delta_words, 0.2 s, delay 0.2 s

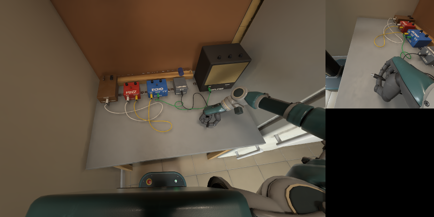R 241 625 268, -6 89 -45, -94 10 33, 0, tips 18 35 106, 19 56 108, 7 45 62, -10 43 56, -22 42 51. Base. Head -1 59. Camera 669, 0 86 51, 100 0 0

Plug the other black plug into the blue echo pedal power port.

R left 33 away 21 tipnear 1 cw 22 tipright 2 close 1t501506498i501495497m500500500r500500500l500500500 B500500500
